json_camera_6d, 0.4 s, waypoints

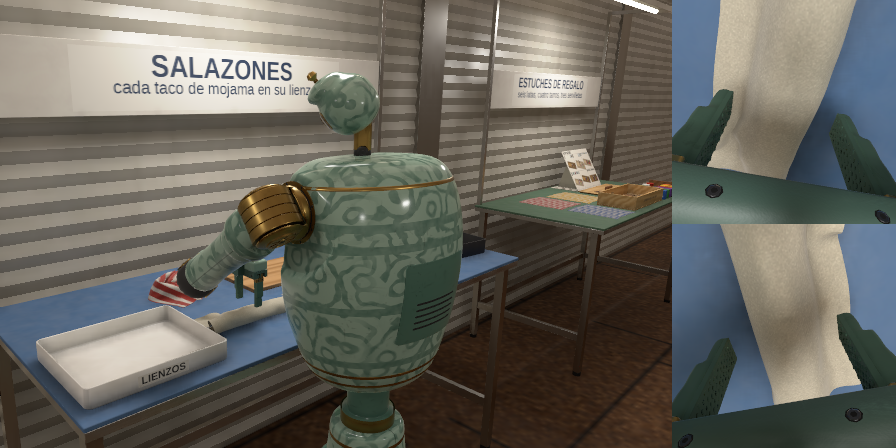R -18 156 1785, -1 97 24, -70 -18 69, 79. L -244 207 1564, -3 97 24, 71 19 -68, 76. Base. Camera 643, 2 -97 -24
{"right": {"position": [-0.018, 0.156, 1.785], "rotation": [-0.709, 0.161, -0.686, -0.705, -0.182, 0.686], "gripper": 0.079}, "left": {"position": [-0.244, 0.207, 1.564], "rotation": [0.705, -0.146, 0.694, 0.708, 0.186, -0.681], "gripper": 0.076}, "base": [0.000, 0.000, 0.000]}

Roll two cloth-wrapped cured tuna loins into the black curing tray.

{"right": {"position": [-0.021, 0.188, 1.789], "rotation": [-0.710, 0.159, -0.686, -0.704, -0.183, 0.686], "gripper": 0.079}, "left": {"position": [-0.242, 0.237, 1.574], "rotation": [0.705, -0.148, 0.693, 0.708, 0.190, -0.680], "gripper": 0.079}, "base": [0.000, 0.000, 0.000]}
